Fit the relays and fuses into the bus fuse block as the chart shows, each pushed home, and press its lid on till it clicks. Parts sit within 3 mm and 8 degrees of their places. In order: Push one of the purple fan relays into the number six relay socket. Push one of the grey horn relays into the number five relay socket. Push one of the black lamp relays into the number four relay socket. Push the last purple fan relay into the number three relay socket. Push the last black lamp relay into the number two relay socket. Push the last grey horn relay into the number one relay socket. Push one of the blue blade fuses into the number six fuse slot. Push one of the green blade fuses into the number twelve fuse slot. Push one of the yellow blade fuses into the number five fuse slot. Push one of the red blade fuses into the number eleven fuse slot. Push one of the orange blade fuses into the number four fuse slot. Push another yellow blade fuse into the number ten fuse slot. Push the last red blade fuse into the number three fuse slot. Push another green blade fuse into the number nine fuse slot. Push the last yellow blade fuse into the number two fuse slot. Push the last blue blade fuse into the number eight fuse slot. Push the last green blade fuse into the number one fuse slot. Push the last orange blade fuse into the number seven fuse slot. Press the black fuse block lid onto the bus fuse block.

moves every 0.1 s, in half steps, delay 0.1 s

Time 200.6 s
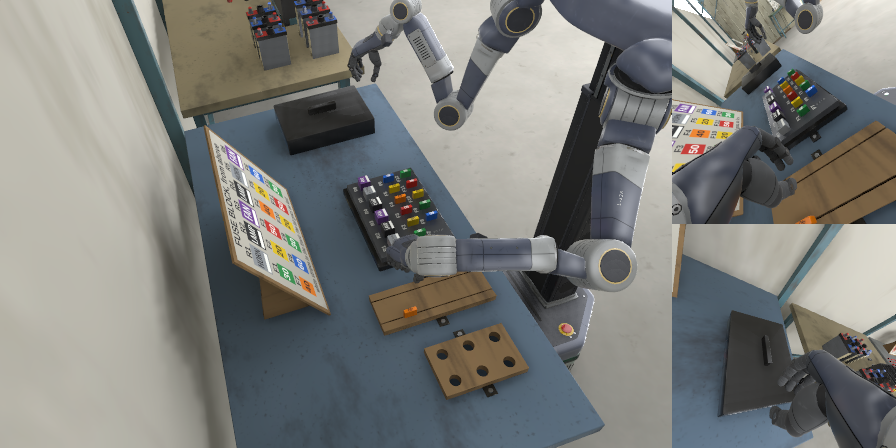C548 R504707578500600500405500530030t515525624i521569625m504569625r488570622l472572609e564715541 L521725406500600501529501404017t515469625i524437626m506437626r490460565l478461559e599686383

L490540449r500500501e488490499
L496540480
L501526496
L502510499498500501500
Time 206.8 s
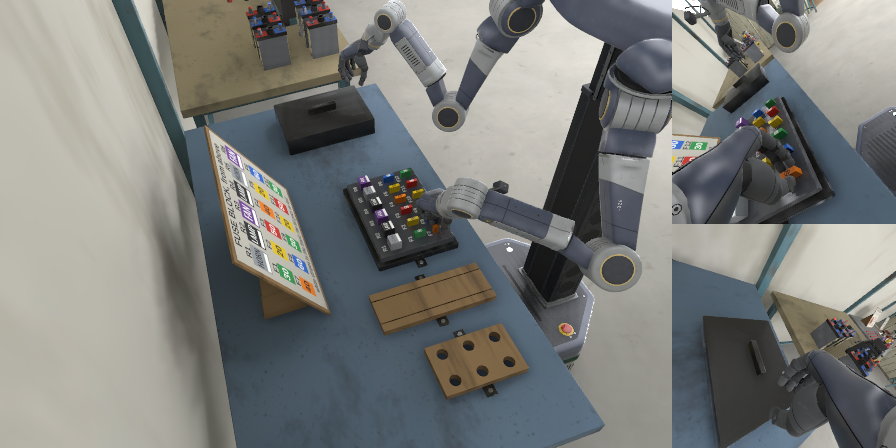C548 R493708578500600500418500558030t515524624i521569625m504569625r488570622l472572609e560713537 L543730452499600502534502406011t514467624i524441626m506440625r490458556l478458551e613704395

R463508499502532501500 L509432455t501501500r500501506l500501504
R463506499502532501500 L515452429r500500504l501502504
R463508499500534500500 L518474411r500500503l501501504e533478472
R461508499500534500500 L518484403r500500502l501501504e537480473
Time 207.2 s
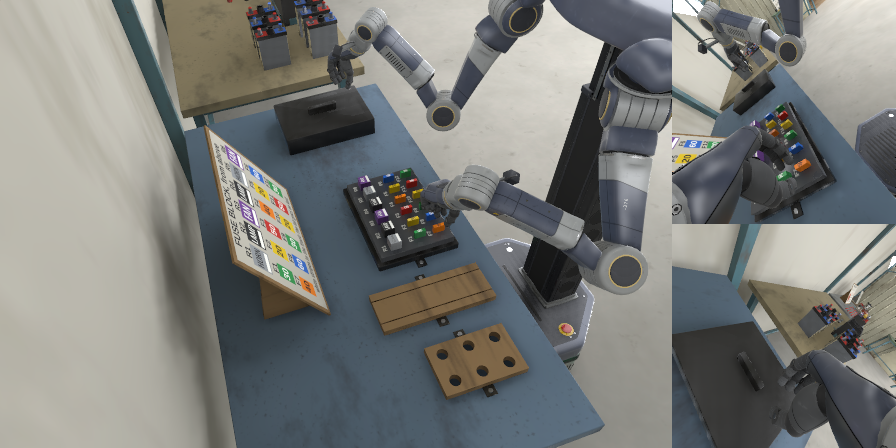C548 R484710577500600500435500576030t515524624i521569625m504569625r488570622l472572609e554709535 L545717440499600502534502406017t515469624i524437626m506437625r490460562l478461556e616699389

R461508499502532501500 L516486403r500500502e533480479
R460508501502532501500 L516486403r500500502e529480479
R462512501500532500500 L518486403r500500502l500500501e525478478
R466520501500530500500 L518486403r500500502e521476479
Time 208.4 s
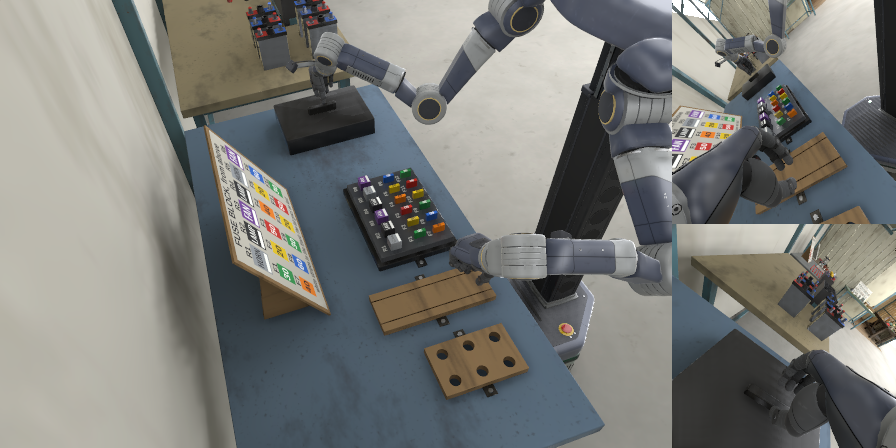C548 R469720577500600500470500596030t515524624i521569625m504569625r488570622l472572609e545703533 L552710398499600502534502406017t515469624i523437626m506437625r490460566l479461560e627689380

hold
R504500501 L501502502
hold
L501502502
hold
R501502502
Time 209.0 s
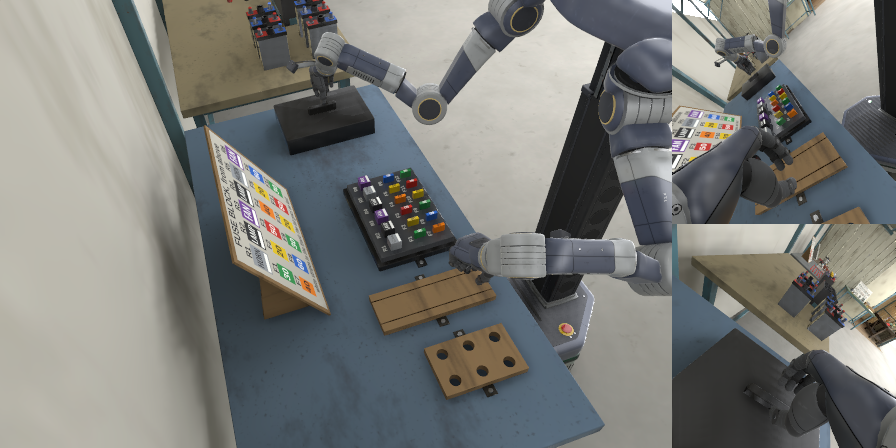C548 R469720577500600500470500596030t515524624i521569625m504569625r488570622l472572609e546703533 L552710398499600502534502406017t515469624i523437626m506437625r490460566l479461560e627689380

hold
R502512501
R502528499
R502540499t500505500i500495500m500495500r500495500l500495500
R500544500
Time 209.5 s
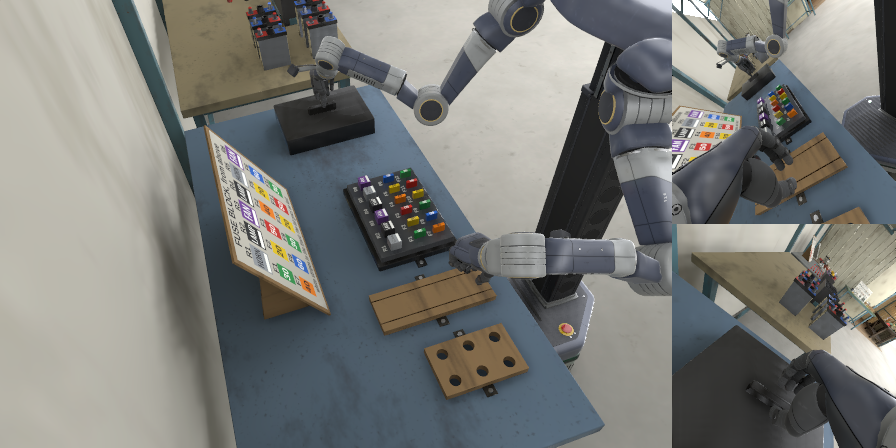C548 R469725577500600500470500596028t515525624i521568625m504569625r488569622l472571609e547704533 L552710398499600502534502406017t515469624i523437626m506437625r490460566l479461560e627689380

R502536501t500505500i500495500m500495500r500495500l500495500
R502518501t500504500i500495500m500495500r500495500l500495500
Rt500504500i500495500m500495500r500495500l500495500
Rt500504500i500495500m500495500r500495500l501495500
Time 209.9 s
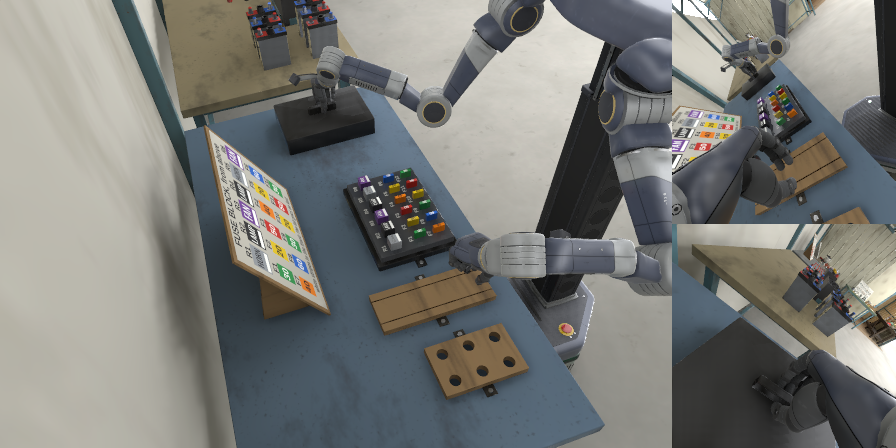C548 R469729577500600500470500596015t515531624i521561625m504561625r488562622l472564609e549706533 L552710398499600502534502406017t515469624i523437626m506437625r490460566l479461560e627689380

R502502501t500504500i500495500m500495500r500494500l501495500
R502504501t500504500i500499500m500499500r500494500l500495500
Rt500505498i500497499m500499499r500499499l500495500
Rt501513495i500494497m500497498r500497499
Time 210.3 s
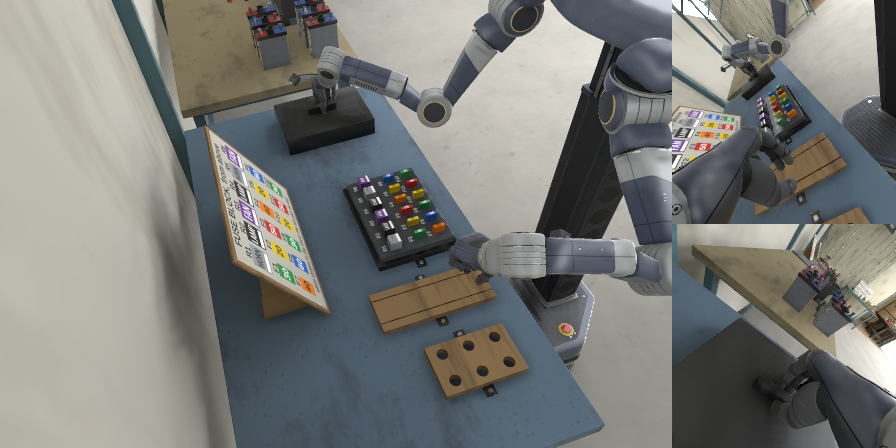C548 R469729577500600500470500595011t515533625i521559626m504560626r487558622l472558609e549706533 L552710398499600502534502406017t515469624i523437626m506437625r490460566l479461560e627689380

R502504501500502500500t502520492i499490496m500495497r500496498l500499500
Rt502521492i499490496m500495498r501497499l501498499
Rr501496499
R502490501500500500500
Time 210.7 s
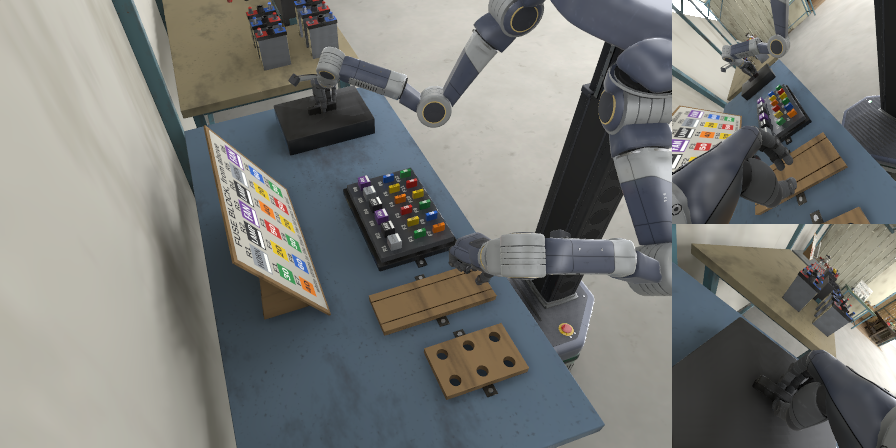C548 R469730577500600500471500596009t515534624i521558625m504559625r488558622l472558609e549705533 L552710398499600502534502406017t515469624i523437626m506437625r490460566l479461560e627689380

R502470501500496500500l500499500
R501440498501488502500
R503414497501476502500t500518493i500487496
R510408482500468500500
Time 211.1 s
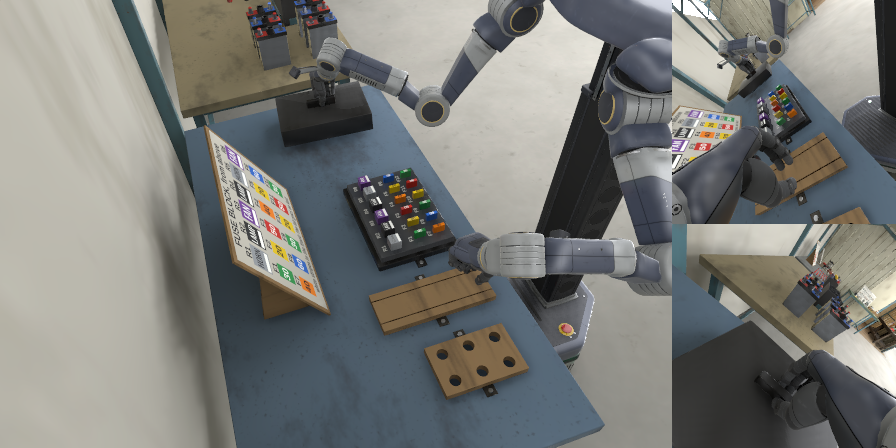C548 R469718576500600501461499592008t517536624i521560625m504558625r488556622l472557609e547704533 L552710398499600502534502406017t515469624i523437626m506437625r490460566l479461560e627689380

R520422460500464500500
R531448436500464500500
R538476420500464500500
R543492412500464500500
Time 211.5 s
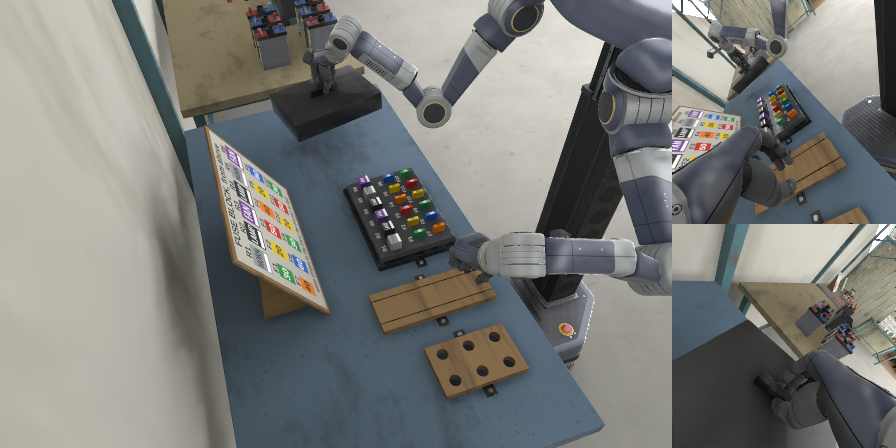C548 R475706564500600501438499578009t517535624i521560626m504558625r488557622l472557609e550706530 L552710398499600502534502406017t515469624i523437626m506437625r490460566l479461560e627689380

R543498411500464500500
R543500412500464500500
R544502413498464499500t498518493r500497499l500499500
R545502411498464499500
